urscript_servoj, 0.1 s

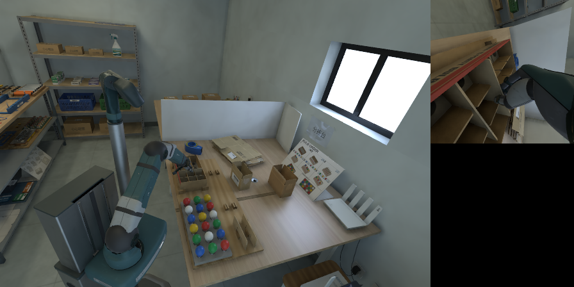R joints -94 45 90 -4 -46, 27 694 849, 41 35 -84, -63 78 1, 0, tips 15 39 124, 24 53 126, 6 53 125. Torso joints 559. Base. Camera 482 -369 1761, -24 83 -51, 94 33 10
servoj([-1.6383, 0.7848, 1.5763, -0.0644, -0.8034])
rq_move(255)
set_thumb([0.015, 0.039, 0.124])
set_index([0.024, 0.053, 0.126])
set_middle([0.006, 0.053, 0.125])
set_torso([0.559])
set_base([0.000, 0.000, 0.0000])

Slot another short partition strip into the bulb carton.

servoj([-1.6386, 0.7952, 1.5655, -0.0518, -0.8053])
set_thumb([0.016, 0.051, 0.120])
set_index([0.022, 0.045, 0.123])
set_middle([0.006, 0.047, 0.123])
set_base([0.000, 0.000, -0.0001])
